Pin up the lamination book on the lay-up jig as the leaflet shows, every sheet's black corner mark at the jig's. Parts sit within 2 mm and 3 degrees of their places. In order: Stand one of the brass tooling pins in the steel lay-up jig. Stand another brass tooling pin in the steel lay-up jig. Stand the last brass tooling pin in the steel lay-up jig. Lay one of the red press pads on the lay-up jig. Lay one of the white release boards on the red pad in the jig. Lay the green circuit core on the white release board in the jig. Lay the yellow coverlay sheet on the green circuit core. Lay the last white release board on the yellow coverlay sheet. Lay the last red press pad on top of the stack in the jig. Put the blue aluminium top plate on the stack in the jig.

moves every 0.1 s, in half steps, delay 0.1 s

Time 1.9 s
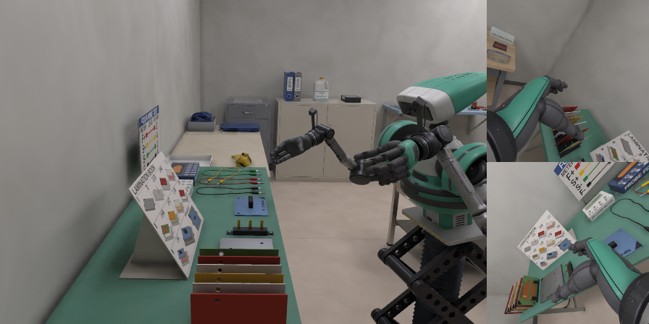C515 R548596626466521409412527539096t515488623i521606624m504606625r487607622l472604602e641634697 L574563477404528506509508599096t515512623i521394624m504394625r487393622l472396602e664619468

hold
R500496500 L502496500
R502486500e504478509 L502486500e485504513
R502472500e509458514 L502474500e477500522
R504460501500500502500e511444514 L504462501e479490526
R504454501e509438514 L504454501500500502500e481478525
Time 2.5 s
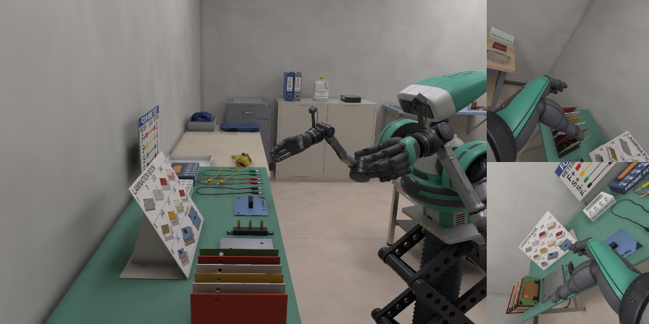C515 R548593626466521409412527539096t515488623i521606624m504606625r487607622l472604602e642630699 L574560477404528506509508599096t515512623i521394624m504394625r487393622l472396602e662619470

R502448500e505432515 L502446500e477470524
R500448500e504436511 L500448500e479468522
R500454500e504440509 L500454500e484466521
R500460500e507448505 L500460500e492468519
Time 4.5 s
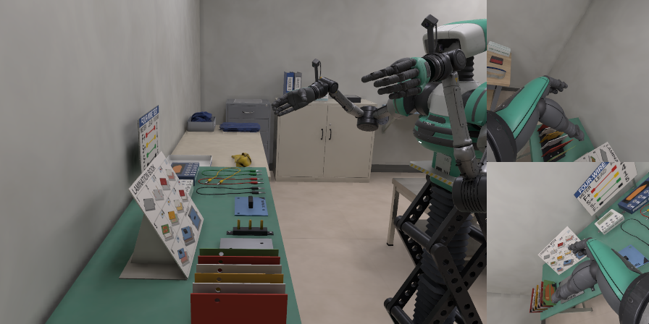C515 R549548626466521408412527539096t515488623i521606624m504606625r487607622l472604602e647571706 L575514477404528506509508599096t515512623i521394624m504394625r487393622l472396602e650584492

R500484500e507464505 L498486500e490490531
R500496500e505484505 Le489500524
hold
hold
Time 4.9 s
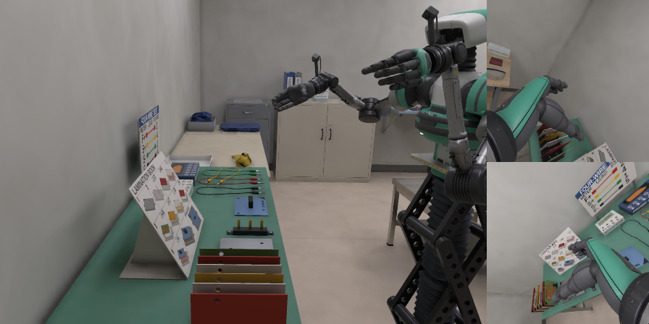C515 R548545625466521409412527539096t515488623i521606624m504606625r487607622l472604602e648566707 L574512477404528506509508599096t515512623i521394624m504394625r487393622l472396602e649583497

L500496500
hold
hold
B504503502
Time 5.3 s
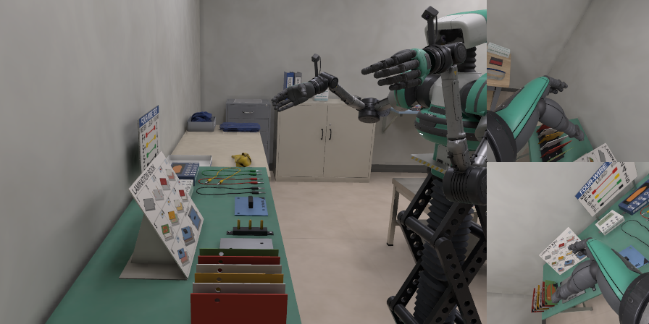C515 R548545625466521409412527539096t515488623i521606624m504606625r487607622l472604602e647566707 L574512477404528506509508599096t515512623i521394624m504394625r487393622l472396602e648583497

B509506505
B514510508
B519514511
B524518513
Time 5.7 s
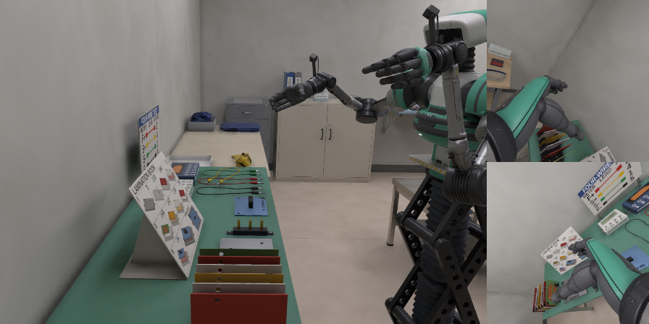C515 R544545619468521408411527537096t515488623i521606624m504606625r487607622l472604602e641566701 L573511471404528504507509599096t515512623i521394624m504394625r487393622l472396602e645583492

B529521515
B532524518
B536526520
B538528522
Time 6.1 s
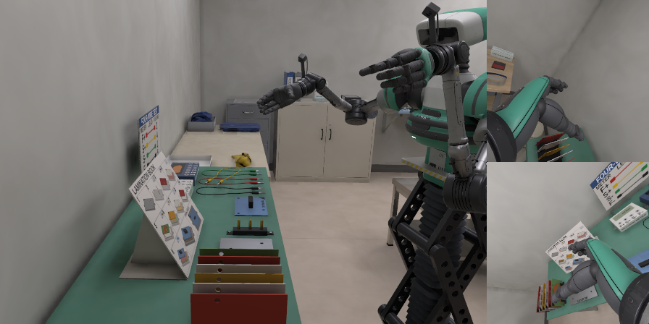C515 R531545600472521406410527533096t515488623i521606624m504606625r487607622l472604602e624566687 L567511454404528499502508600096t515512623i521394624m504394625r487393622l472396602e639583478

B541530523
B543532524
B544533524
B544534525
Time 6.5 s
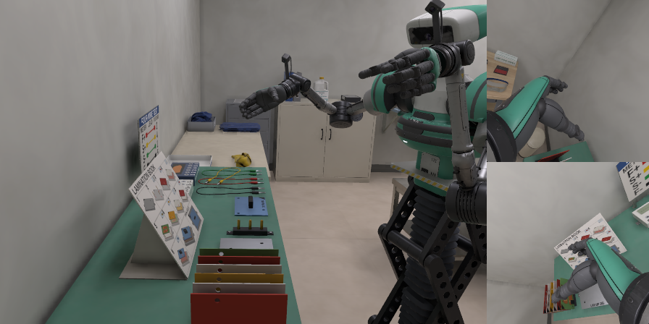C515 R517545577478521405408527527096t515488623i521606624m504606625r487607622l472604602e608566673 L562512433404528494496508600096t515512623i521394624m504394625r487393622l472396602e634583464

B545534525
B545533525
B543531524
B540530523
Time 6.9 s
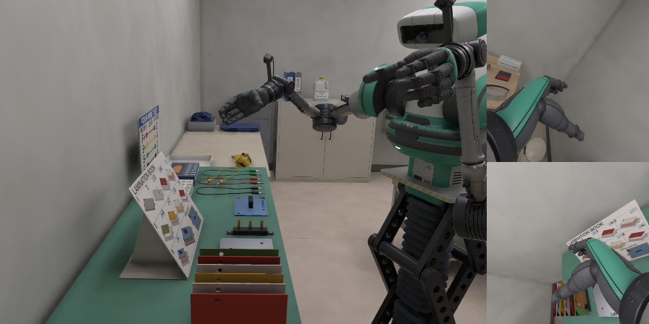C515 R503545547485521404406527521096t515488623i521606624m504606625r487607622l472604602e586566650 L558512407405528487489508599096t515512623i521394624m504394625r487393622l472396602e627583444

B538529521
B536527520
B533524518
B528520516
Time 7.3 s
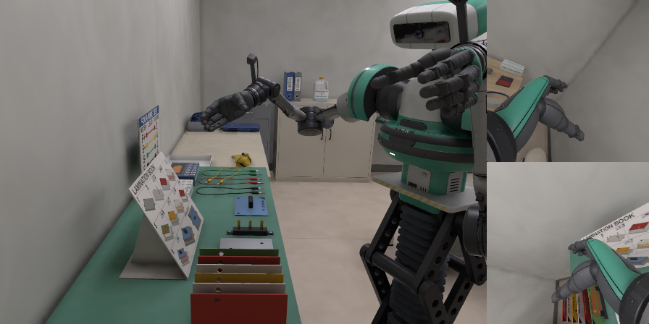C515 R493545522491521403405527515096t515488623i521606624m504606625r487607622l472604602e569566629 L556512386406528481483508598096t515512623i521394624m504394625r487393622l472396602e623583426

B524517513
B519514511
B514510508
B509506505
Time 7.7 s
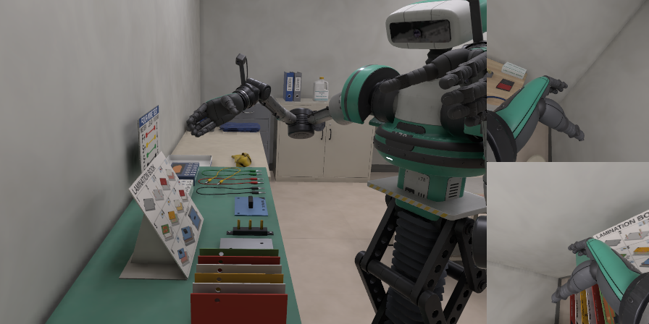C515 R486545506495522403404527511096t515488623i521606624m504606625r487607622l472604602e557566613 L555512372407528477479508597096t515512623i521394624m504394625r487393622l472396602e620583413

hold
hold
hold
hold
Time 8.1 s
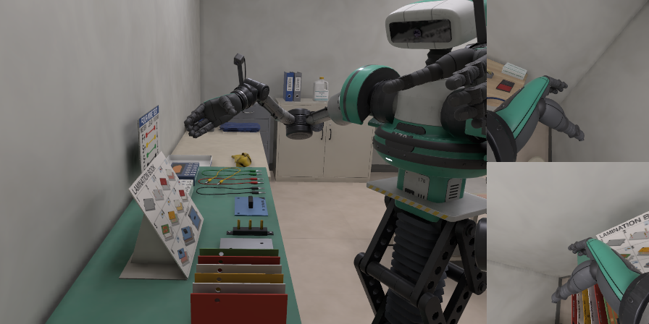C515 R486545505495521402404527511096t515488623i521606624m504606625r487607622l472604602e556566612 L555512371407528477479508597096t515512623i521394624m504394625r487393622l472396602e620583412

hold
hold
E498502
E482518
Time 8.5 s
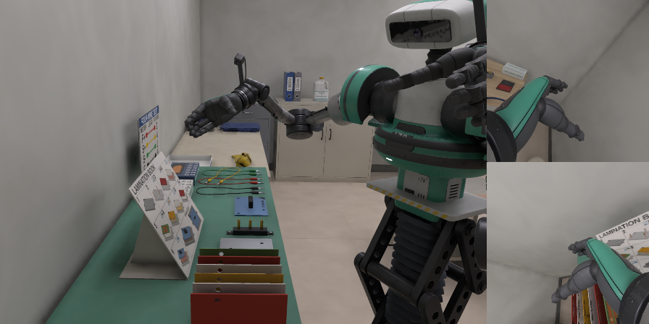C515 R486545505495521402404527511096t515488623i521606624m504606625r487607622l472604602e556566612 L555512371407528477478508597096t515512623i521394624m504394625r487393622l472396602e620583412

E452547
E418580
E393604
E385612
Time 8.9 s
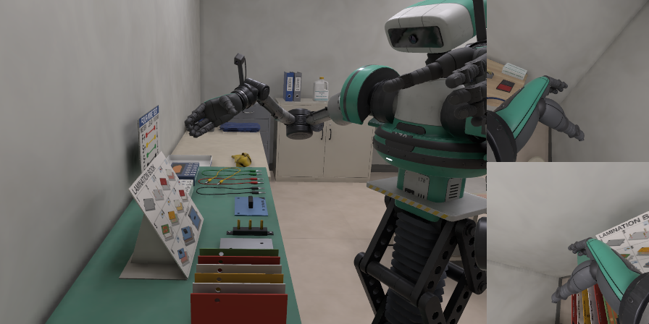C515 R486545505495521402404527511096t515488623i521606624m504606625r487607622l472604602e556566612 L555512371407528477478508597096t515512623i521394624m504394625r487393622l472396602e620583412

E398599
E429570
hold
hold
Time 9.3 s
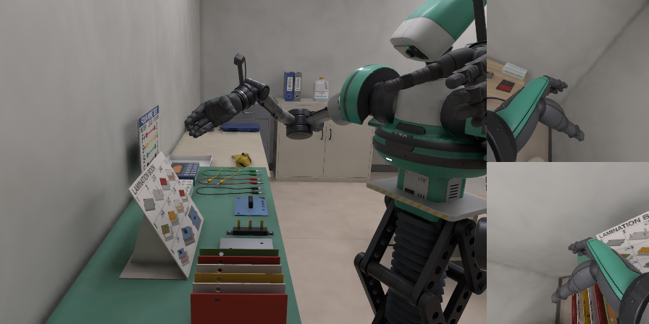C515 R486545505495521402404527511096t515488623i521606624m504606625r487607622l472604602e556566612 L555512371407528477478508597096t515512623i521394624m504394625r487393622l472396602e620583412

hold
hold
hold
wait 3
Ri501500500r500487501l500497502
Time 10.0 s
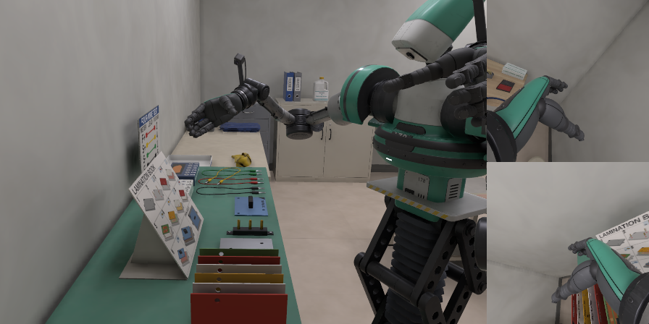C515 R486545505495521402404527511096t515488623i521606624m504606625r487607622l472604602e556566612 L555512371407528477478508597096t515512623i521394624m504394625r487393622l472396602e620583412

Ri502500500m501500500r500460494l502476507
Ri502500500m502500500r502440468l506444494
Rm502500500r503451451l507440465
Rr502478455l504465454
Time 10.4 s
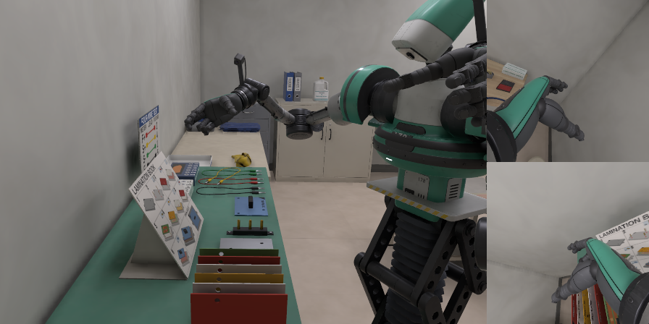C515 R486545505495521402404527511096t515488623i523605624m505606625r488551602l476559604e556566612 L555512371407528477478508597096t515512623i521394624m504394625r487393622l472396602e620583412

Rr501496477l501493468
Rr500500492l500501487
hold
Rr500500498l501500498
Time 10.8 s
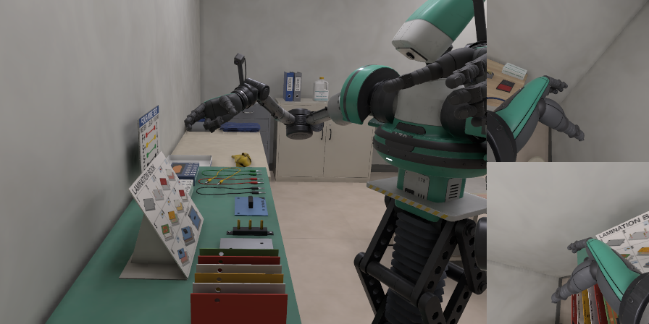C515 R486545505495521402404527511096t515488623i523606624m506606625r490540568l478539562e556566612 L555512371407528477478508597096t515512623i521394624m504394625r487393622l472396602e620583412

R505496495496498499500l501500498
R513492490489494495500e502502500
R520486485483492494500l500500499e504502501
R526480482477488491500e507504503
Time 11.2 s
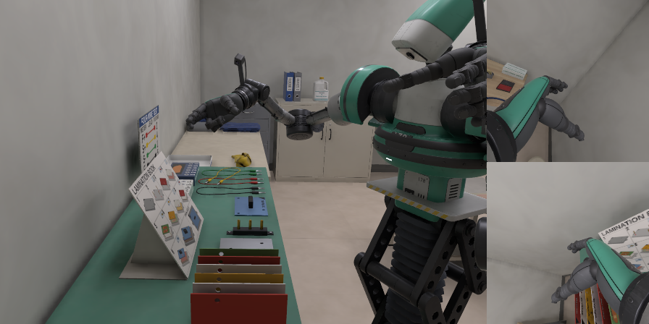C515 R488544503498517401405529507096t515488623i523606624m506606625r490540566l479539560e556566612 L555512371407528477478508597096t515512623i521394624m504394625r487393622l472396602e620583412

R531472479470486488500e506508501
R537466479464484485500e508508501
R540456482455482482500e510510503
R541446488448482477500e513510504
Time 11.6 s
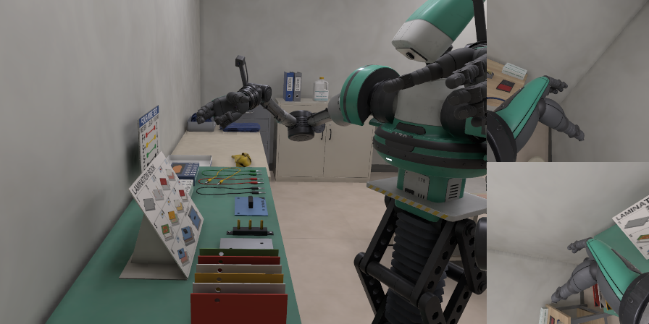C515 R496535499510489401409539487096t515488623i523606624m506606625r490540566l479539560e558568612 L555512371407528477478508597096t515512623i521394624m504394625r487393622l472396602e620582412

R538440497442484474500e514512502
R531432508437484469500e517512504
R521430523432486465500e517512504
R508432539428490460500e519514503
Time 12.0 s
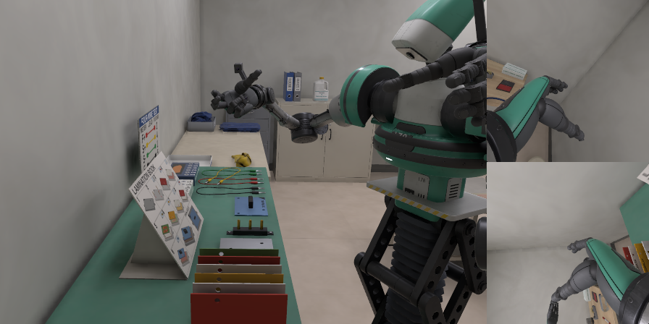C515 R503520501512445417421546458096t515488623i523606624m506606625r490540566l479539560e561570613 L555512371407528477478508597096t515512623i521394624m504394625r487393622l472396602e620582412

R492438556423494454500e521518503
R476448572420500447500e523518503
R458468587419504441500e527520502
R443496599418510435500e527518504
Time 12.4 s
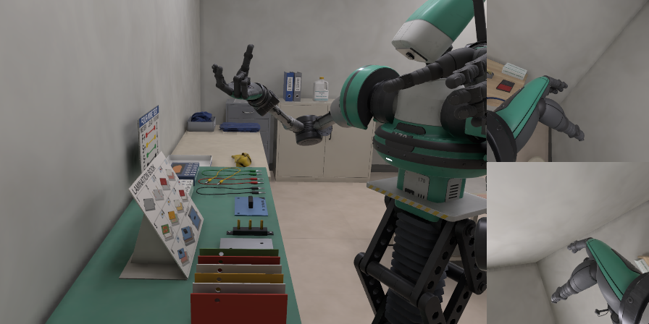C515 R499509514489412453436542436096t515488623i523606624m506606625r490540566l479539560e565572614 L555512371407528477479508597096t515512623i521394624m504394625r487393622l472396602e620583412

R436524608419514431500
R431562611423520424500
R435596610428526419500
R448632604433530413500
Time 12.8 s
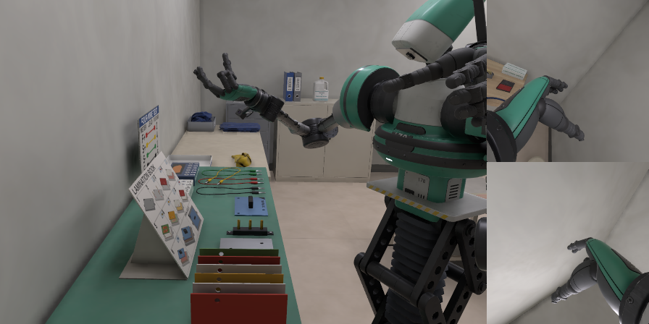C515 R483516538442419507446532422096t515488623i523606624m506606625r490540566l479539560e571575616 L555512371407528477479508597096t515512623i521394624m504394625r487393622l472396602e620583412

R471662593440532407500e533508507
R498680583448534404500e532502510
R519678576457534407500e531504508
R527660575462532415500e529512502
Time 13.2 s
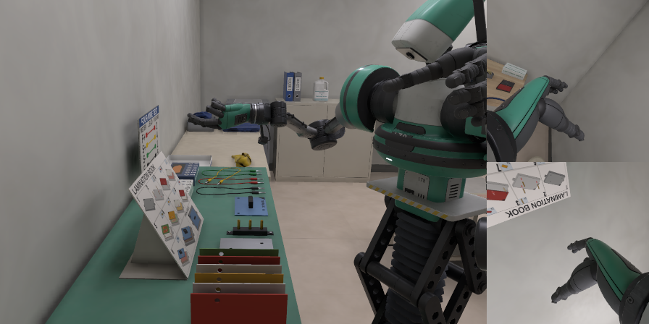C515 R478557561414488549450537422096t515488623i523606624m506606625r490540566l479539560e580577618 L555512371407528477479508597096t515512623i521394624m504394625r487393622l472396602e620583412

R523632576465528424500e528516498
R524612571464522432500
R531596562463516437500
R542586551463512441500
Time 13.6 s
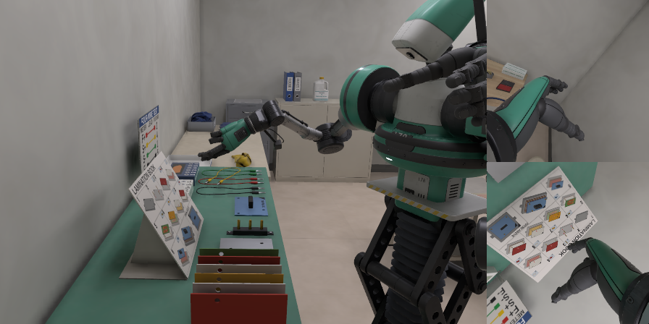C515 R484581574427536559456541420096t515488623i523606624m506606625r490540566l479539560e585580617 L555512371407528477479508597096t515512623i521394624m504394625r487393622l472396602e620582412

R550572537462510445500
R554558527461508451500
R555544518461504455500e526510496
R555532515462500461500e526506498
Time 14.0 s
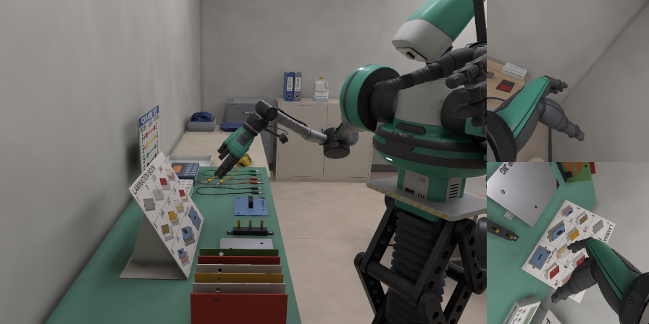C515 R495597581452574547465533412096t515488623i523606624m506606625r490540566l479539560e591583616 L555512371407528477479508597096t515512623i521394624m504394625r487393622l472396602e620583412

R554522511463500465500e524506499
R551514507465498469500e523508495
R547506503468496474500e520506495
R541498502469496480500e520504495
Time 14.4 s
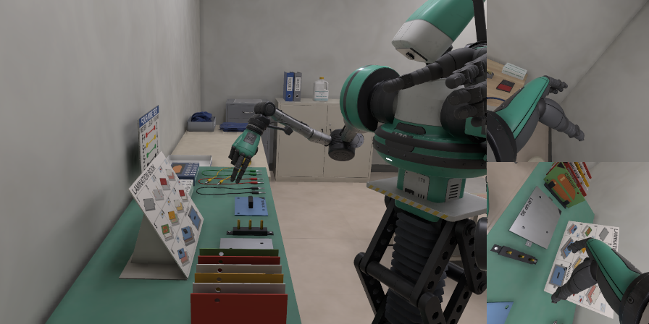C515 R508602583473594522473515405096t515488623i523606624m506606625r490540566l479539560e597585614 L555511371407528477479508597096t515512623i521394624m504394625r487393622l472396602e620582412

R537496503471498484500e518504497
R531492504476498485500e514502498
R527494502480496489500e510502497
R520492501485496492500e508502497
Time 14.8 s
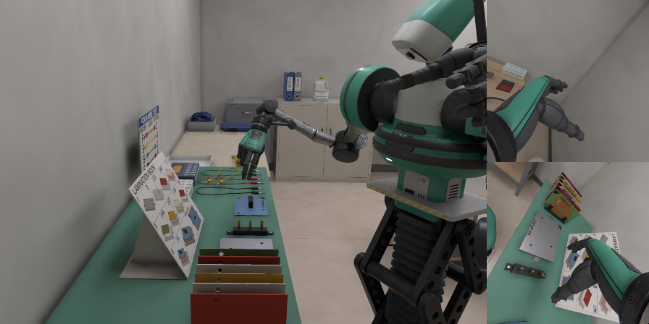C515 R515601582482598506476501403096t515488623i523606624m506606625r490540566l479539560e600586614 L555512371407528477479508597096t515512623i521394624m504394625r487393622l472396602e620583412

R516494500489498493500e506502499
R510496501493500497500e504500499
hold
hold
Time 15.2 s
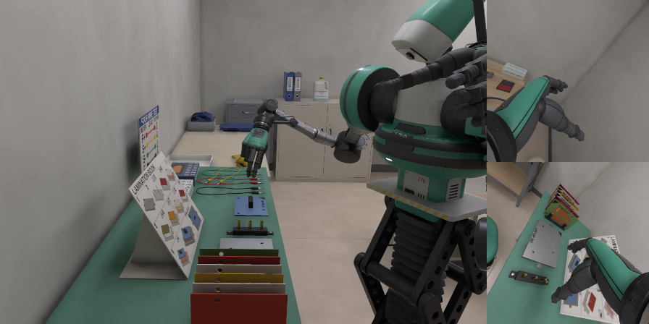C515 R518600582485599498477495403096t515488623i523606624m506606625r490540566l479539560e602586613 L555512371407528477479508597096t515512623i521394624m504394625r487393622l472396602e620583412

hold
R494512501t500503501i500494501m500497500
R488528500t500509501i500488501m500491500
R480548501t500512501i500486501m500488500
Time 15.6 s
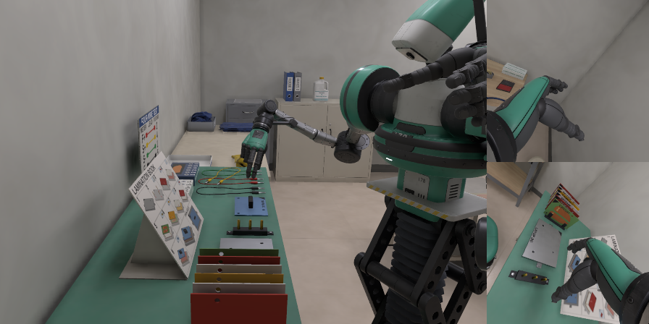C515 R516603582485599499477495403094t515492624i523598625m506602625r490540566l479539560e602587613 L555512371407528477478508597096t515512623i521394624m504394625r487393622l472396602e620583412

R476562501498500500500t500512500i501488500m500488500
R474568502t500511500i501489500m500488500
R474568500t500512500i500489500m500488500
R474568500t500514500i500489500m500488500
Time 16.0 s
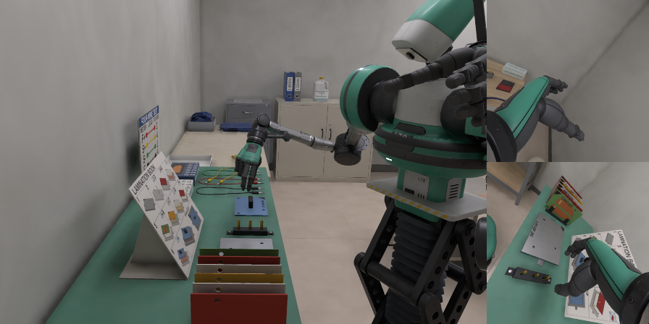C515 R511616582485599498477494403062t515507624i524583626m506586625r490540566l479539560e601588611 L555512371407528477479508597096t515512623i521394624m504394625r487393622l472396602e620583412

R474568500500498500500t500512500i500488500m500488500
R474566502t500510500i500488500m500488500
R476564501t500509500i500494500m500489500
R484558500t500508500i500496500m500495500
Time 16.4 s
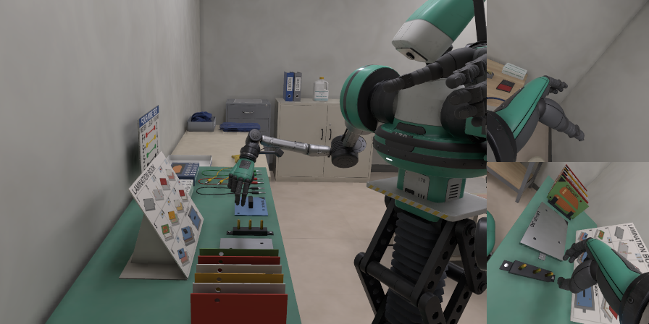C515 R506629583486599497478494403036t515520624i524570626m506573625r490540566l479539560e598590610 L555512371407528477478508597096t515512623i521394624m504394625r487393622l472396602e620583412

R490552499t500503500m500497500
R496542501
R500536500t500504499i499497499m500496499r500500499l500500499
R502522500t500501500i500500499m500499500r500501500l500501500
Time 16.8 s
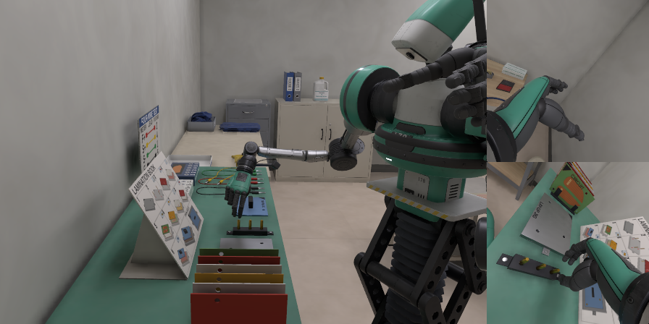C515 R505640583486599497478494403027t515525624i524567625m506567625r490540566l479539559e596592607 L555512371407528477478508597096t515512623i521394624m504394625r487393622l472396602e620583412

R500510500i500501500l500500501
Rr500500501l500500501
hold
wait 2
R500508500t500503500i500497500m500497500
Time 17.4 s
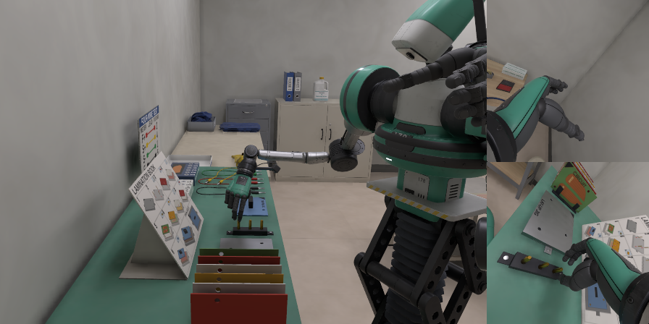C515 R505641583485599497478494403027t515526624i524568625m506567625r490540566l478539560e596592607 L555512371407528477478508597096t515512623i521394624m504394625r487393622l472396602e620583412

R500520500t500506500i500495500m500495500
R500528502i500495500m500495500
R500530500t500505500i500495500m500495500
R500522500t500505500i500495500m500495500
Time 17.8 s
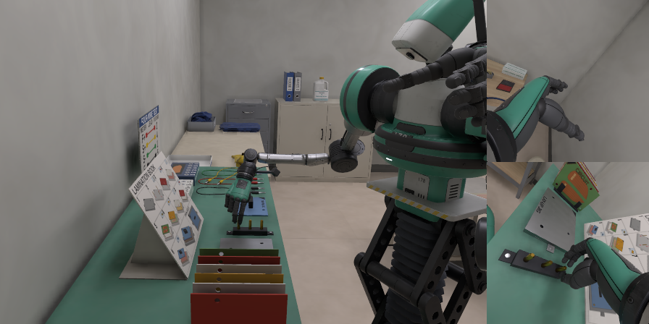C515 R505647583486599497478494403015t515532624i524562626m506561625r490540566l478539560e596593606 L555512371407528477478508597096t515512623i521394624m504394625r487393622l472396602e620583412

R500512500t500505500i500494500m500495500
Rt500505500i500494500m500495500
Rt500505500i500494500m500495500
Rt500505500i500494500m500494500
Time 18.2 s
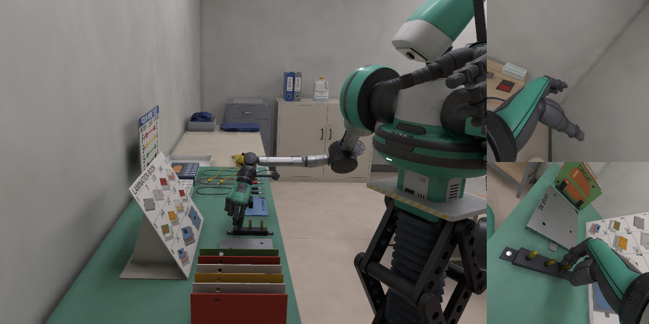C515 R505648583485599497478494403005t515536625i524556626m506556626r490540566l478539560e595594606 L555512371407528477478508597096t515512623i521394624m504394625r487393622l472396602e620583412

R500498500t500503499i499498499m500499499l501500499
R500492500t501507497i499497498m500498498r500500498l501500498
R500482500t501508497r500500497l501500497
R500466500t501509497i499495498m500496498r500500497
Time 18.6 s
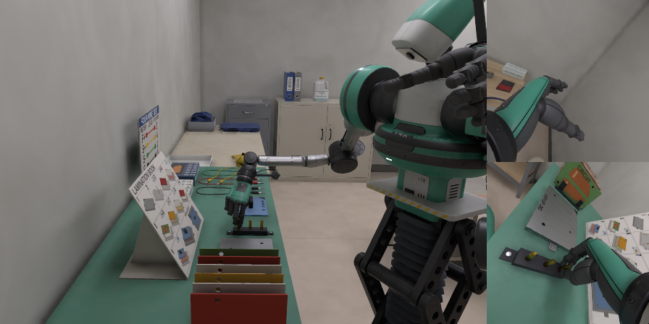C515 R505647583485599498478494403002t515538624i524555626m506554625r490540565l479539559e596593606 L555512371407528477478508597096t515512623i521394624m504394625r487393622l472396602e620583412

R501456494t501507498i499494498r500500497l500500497
R508454473r500500497
R515462449r500500497l500500498
R523480422r500500497l501501498
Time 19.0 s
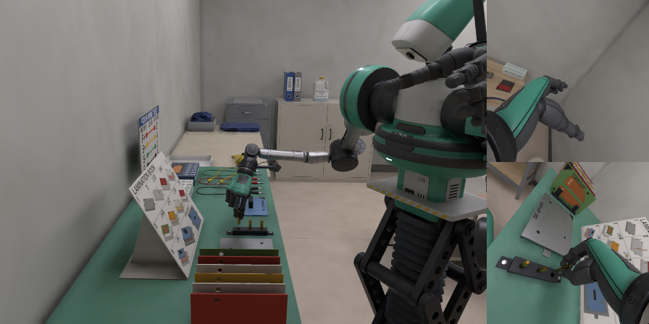C515 R506638578485599498478494403000t515539624i525554625m506554625r490540561l479539555e597592607 L555512371407528477478508597096t515512623i521394624m504394625r487393622l472396602e620583412

R526494401
R529500391
R531502391t500508498r500501499l500501499
R531504391
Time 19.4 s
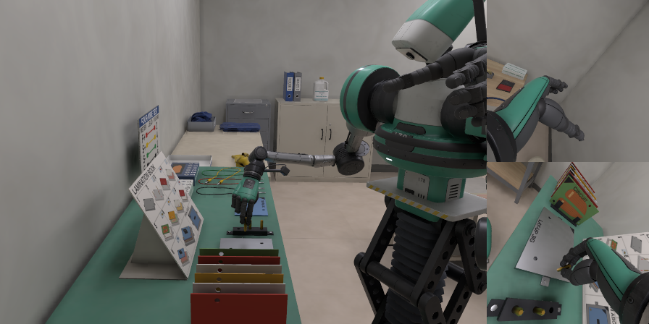C515 R512638556485599498478495403000t515539624i525554625m506553625r490540559l479540553e601595603 L555512371407528477478508597096t515512623i521394624m504394625r487393622l472396602e620583412

R531504391
R531504391r499501499l500500499e503524463
R531504391e500526458
R529504391e498524456
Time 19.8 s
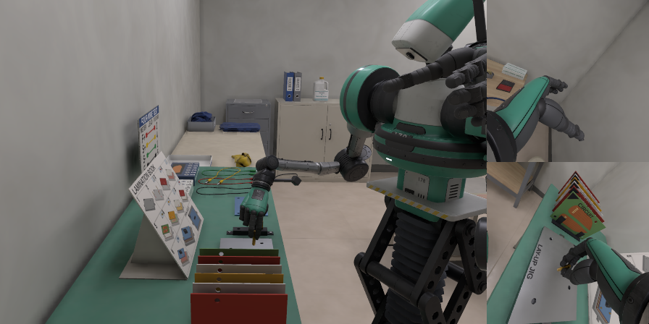C515 R518639533485599498478494403000t515539624i525554625m506554625r490541558l479541552e601600596 L555512371407528477478508597096t515512623i521394624m504394625r487393622l472396602e620583412

R528506399e496522456
R523508418
R518510439
R509506466
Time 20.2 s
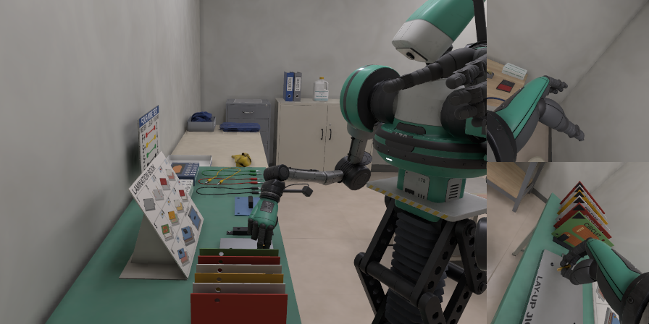C515 R523640516485599498478494403000t515539624i525554625m506554625r490542558l478541552e600604588 L555512371407528477478508597096t515512623i521394624m504394625r487393622l472396602e620583412

R504502485
hold
hold
hold
hold
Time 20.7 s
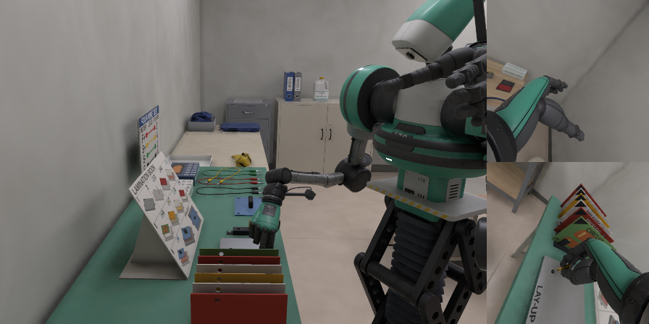C515 R524640514485599497478494403000t515539624i525554625m506554625r490542558l478541552e600604587 L555512371407528477478508597096t515512623i521394624m504394625r487393622l472396602e620583412

hold
R502506502500500498500
R502510502497500494500
R500510502495500495500
R500510502495500497500
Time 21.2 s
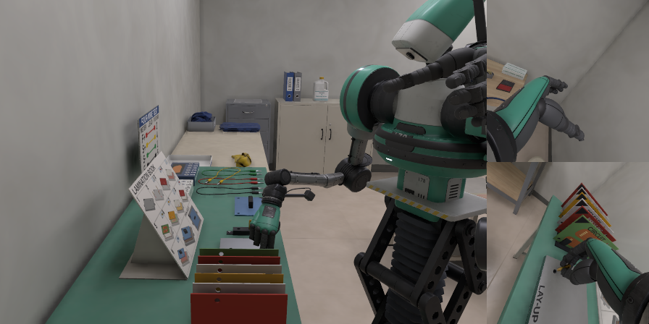C515 R524642514488599496478493403000t515539624i525554625m506554625r490542558l478541552e600604587 L555512371407528477478508597096t515512623i521394624m504394625r487393622l472396602e620583412

R500512502
R500512500500500498500
R500510500500500498500
R500510500
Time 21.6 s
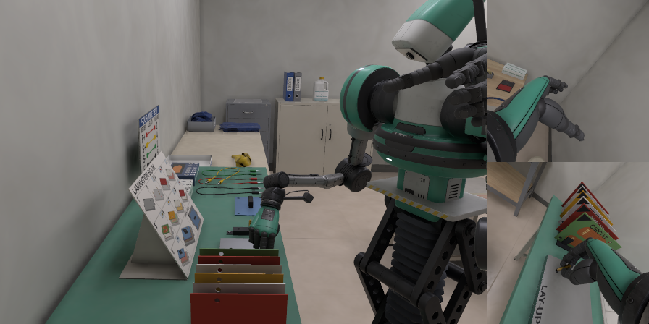C515 R524645514489599495477492403000t515539624i525554625m506554625r490542558l478541552e600604587 L555512371407528477478508597096t515512623i521394624m504394625r487393622l472396602e620583412

R500512500
R502512500
R502512500
R500510500
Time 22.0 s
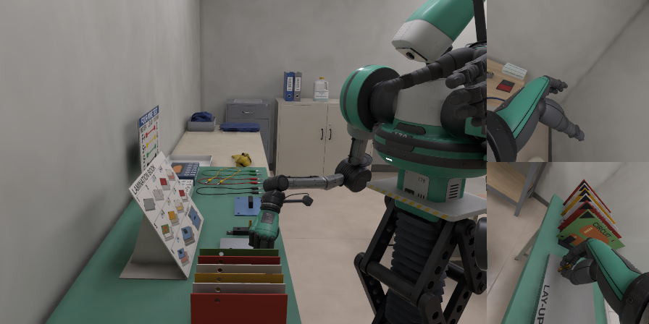C515 R524647514489599495477492403000t515539624i525554625m506554625r490542558l478541552e601604587 L555512371407528477478508597096t515512623i521394624m504394625r487393622l472396602e620583412

hold
hold
hold
Rt501506498i498497499m500497499r500501500
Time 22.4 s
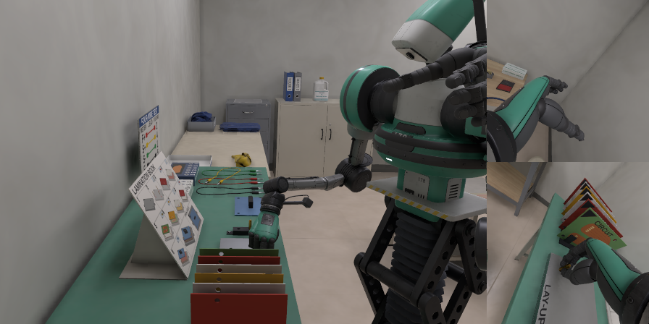C515 R524648514489599495477492403000t515539624i525554625m506554625r490542558l478541552e601604587 L555512371407528477478508597096t515512623i521394624m504394625r487393622l472396602e620583412

Rt500500499i500502500m500503500r500500502l500500502
Rt500491500i500510500m500510500r500499506l500499503
Rt500488500i500511500m500513500r500500505l501498506
Rt500489500i499511499m500511500r500500502l501499505
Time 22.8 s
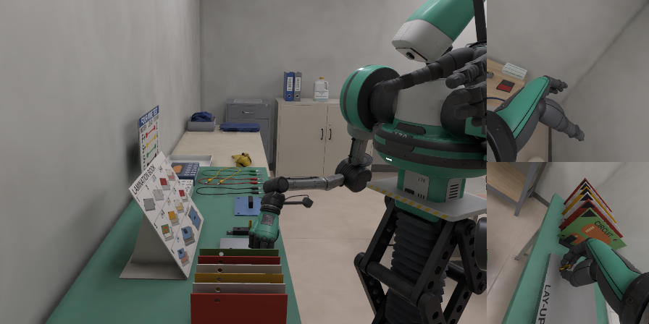C515 R524648514489599495477492403011t515534624i524560625m506560625r490541562l478540555e601604587 L555512371407528477478508597096t515512623i521394624m504394625r487393622l472396602e620583412

Rt500494500i499506500m500505500r500500502l501499504
Rr500500502l500500502
Rr500500502
hold
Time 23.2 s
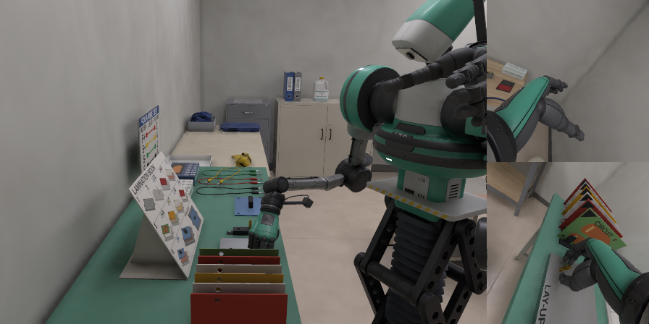C515 R524648514489599495477492403027t515526624i523568625m506568625r490541565l479539560e601604587 L555512371407528477478508597096t515512623i521394624m504394625r487393622l472396602e620583412

Rr500499501
R500496500
R500488500
R500476502
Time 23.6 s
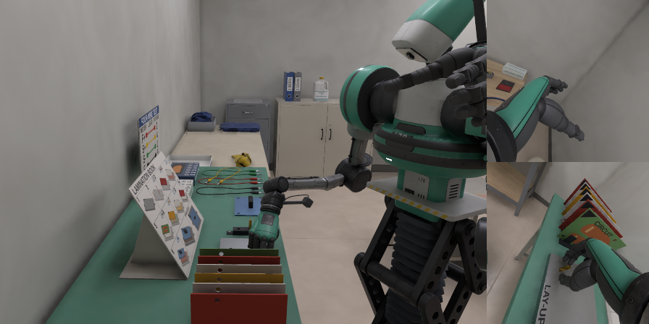C515 R524647514490599495477492403027t515526624i523568625m506568625r490540566l479539560e601604587 L555512371407528477478508597096t515512623i521394624m504394625r487393622l472396602e620583412

R501462504
R498454514
R495458535e500492516
R492470556e506488525
